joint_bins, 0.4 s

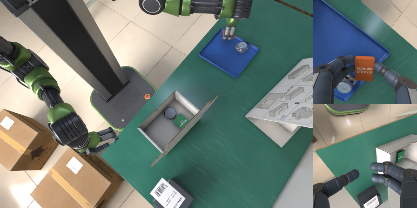R joints 1 -11 116 -16 -98 -84, 429 -203 126, 21 40 -89, 8 91 42, 20, tips 0 -19 129, 12 18 131, -12 18 130. L joints 38 15 73 -40 -87 -90, 413 572 51, 0 0 -100, -58 81 0, 36, tips 0 26 145, 12 -27 146, -12 -26 146. Torso joints 687. Base. Camera 677 -83 846, -30 16 -94, 70 71 -11

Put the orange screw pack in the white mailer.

128 128 128 128 128 128 40 128 128 128 128 128 128 128 128 128 86 102 179 129 98 132 42 128 128 128 128 128 128 128 128 128 128 128 128 128
